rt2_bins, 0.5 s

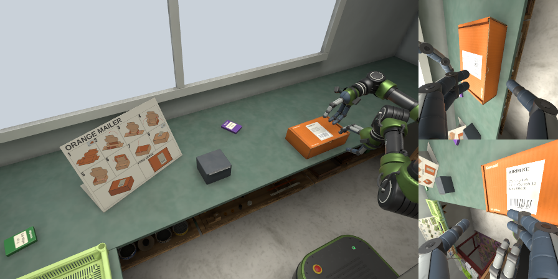R 512 9 989, 0 63 -78, 0 -78 -63, 65, tips 0 -42 146, 12 41 147, -12 41 147. L 410 -15 926, 71 0 -70, -70 0 -71, 65, tips 0 41 146, 12 -41 147, -12 -41 147. Base. Camera -58 877 1685, 66 -31 -68, -43 -90 0

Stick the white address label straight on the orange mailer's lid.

1 128 128 128 128 128 128 122 128 128 128 128 128 128 128 128 128 128 128 128 128 128 128 122 128 128 128 128 128 128 128 128 128 128 128 128
